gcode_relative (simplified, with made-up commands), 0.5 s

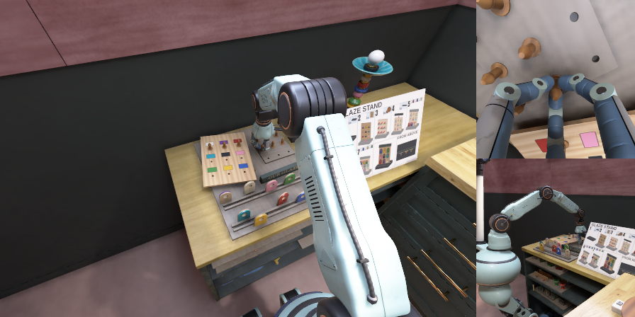R 603 -169 41, 4 -10 -99, -45 89 -10, 7, tips 0 -11 147, 10 6 147, -10 6 147. Base. Camera 45 180 697, 61 -25 -75, -38 -92 0

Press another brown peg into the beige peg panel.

G91 G1 X-1.6 Y7.3 Z31.0 A0.3 B0.1 C0.3 S0.0
M100 (index) -0.2 -0.9 -0.3
